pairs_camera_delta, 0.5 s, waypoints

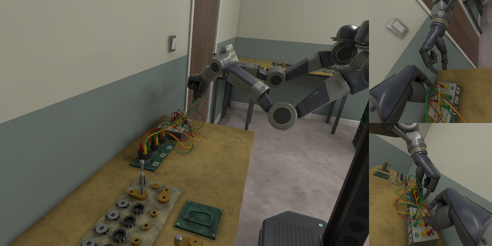R 70 -143 1192, -30 95 -10, -59 -27 -76, 7, tips 15 31 125, 15 63 125, 7 43 74, -10 41 66, -21 39 60. L 52 -125 1124, -29 81 52, 36 59 -72, 0, tips 14 -40 125, 16 -57 126, 7 -44 67, -10 -42 59, -22 -40 54. Base. Camera 1333, 6 -91 -40

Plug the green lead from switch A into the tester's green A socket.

R: position x=-5 y=-9 z=+52 rotation rx=+16.7 ry=-3.8 rz=+11.2 grip=-1 thumb thumb_x=+0 thumb_y=+0 thumb_z=+0 index index_x=+0 index_y=-1 index_z=+0 middle middle_x=+0 middle_y=+0 middle_z=+0 ring ring_x=+0 ring_y=+0 ring_z=+0 little little_x=+0 little_y=+0 little_z=+0 | L: position x=-20 y=+0 z=+47 rotation rx=-1.8 ry=-7.2 rz=-16.7 thumb thumb_x=+1 thumb_y=-10 thumb_z=-3 index index_x=+2 index_y=+10 index_z=-3 middle middle_x=+0 middle_y=+0 middle_z=-1 ring ring_x=+0 ring_y=+0 ring_z=-1 little little_x=+0 little_y=+0 little_z=+0 | base forward=+0 left=+0 turn_left=+0.0
